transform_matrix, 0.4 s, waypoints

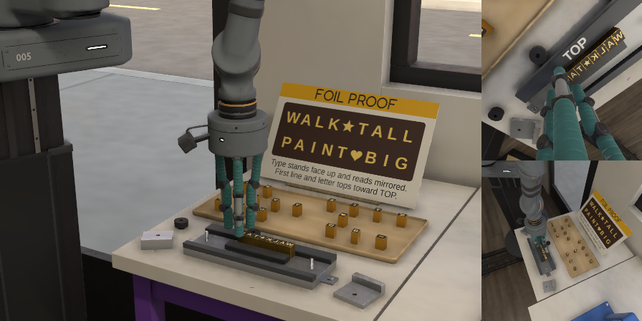R 381 248 53, 0 0 -100, 92 40 0, 28. Camera 1334 -431 587, -77 55 -34, 58 81 -1
matrix: -0.395 0.919 0.003 0.381 0.919 0.395 0.005 0.248 0.003 0.004 -1.000 0.053; gripper: 0.028

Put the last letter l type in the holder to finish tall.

matrix: -0.669 0.743 -0.008 0.348 0.743 0.669 -0.009 0.261 -0.001 -0.012 -1.000 0.060; gripper: 0.031
